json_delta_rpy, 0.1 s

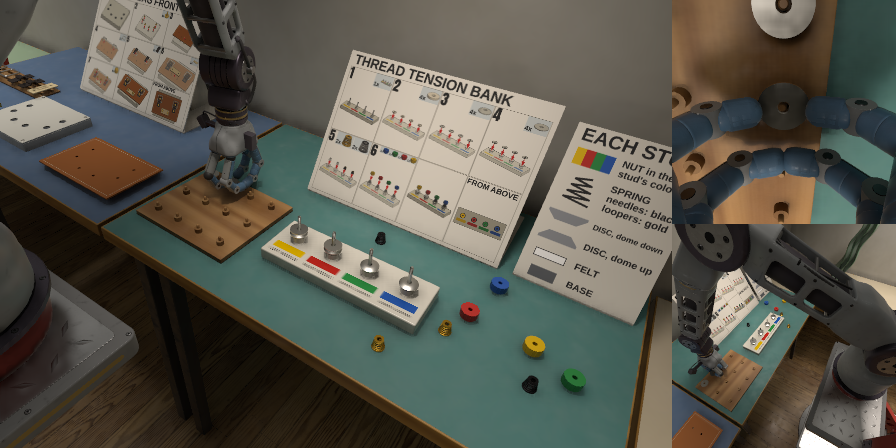R 706 159 23, -1 0 -100, 100 1 -1, 25, tips 18 -20 131, 18 21 131, -18 6 131, -18 -6 130. Base. Camera 120 -429 575, 68 40 -62, 55 -84 6

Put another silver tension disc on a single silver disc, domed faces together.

{"arm": {"position": {"x": -0.5, "y": -1.6, "z": 10.8}, "grip": 0.08}}
